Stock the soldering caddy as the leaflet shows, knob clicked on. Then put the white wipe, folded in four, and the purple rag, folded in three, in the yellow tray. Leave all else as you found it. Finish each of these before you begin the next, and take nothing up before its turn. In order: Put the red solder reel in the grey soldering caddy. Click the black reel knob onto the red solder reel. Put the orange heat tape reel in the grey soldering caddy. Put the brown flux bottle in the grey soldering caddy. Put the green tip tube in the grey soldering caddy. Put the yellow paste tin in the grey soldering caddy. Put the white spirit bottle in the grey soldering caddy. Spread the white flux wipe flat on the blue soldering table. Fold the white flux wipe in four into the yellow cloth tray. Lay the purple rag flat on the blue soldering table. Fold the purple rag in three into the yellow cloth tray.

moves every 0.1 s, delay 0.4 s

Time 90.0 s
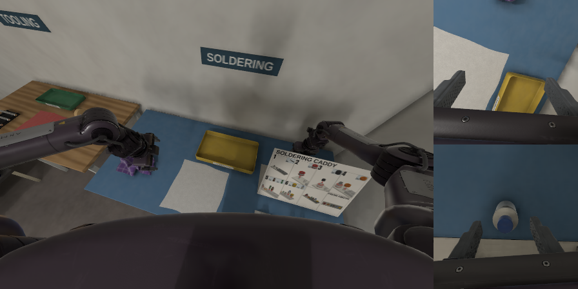C557 R615688352502599512598500482066e605576282 L434634326500594534500466594110e372549266 E500557

hold
hold
R500498498500500500460
R500498498500500500460
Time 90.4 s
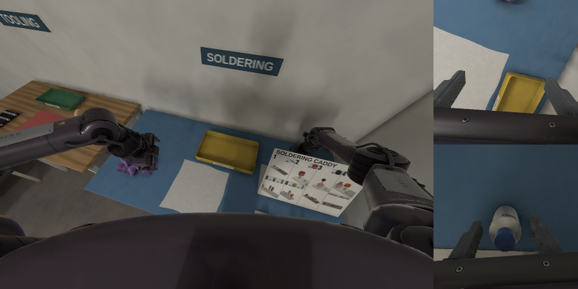C557 R616698352502599512598500482066e597582286 L434634326500594534500466594110e372549265 E500557

R499498498500500500460
hold
R499499498500500500460
R499499498500500500460
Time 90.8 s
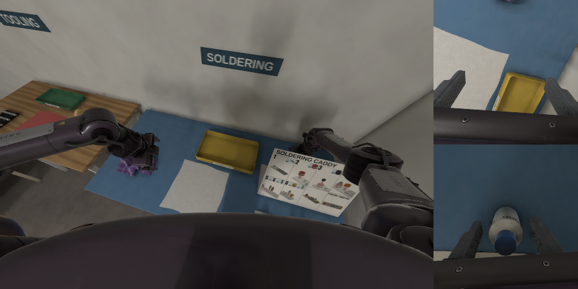C557 R616698352502599512598500482066e596583287 L434634326500594534500466594110e372549265 E500557

R499499498500500500490
R499499498500500500490
R499499498500500500490
hold
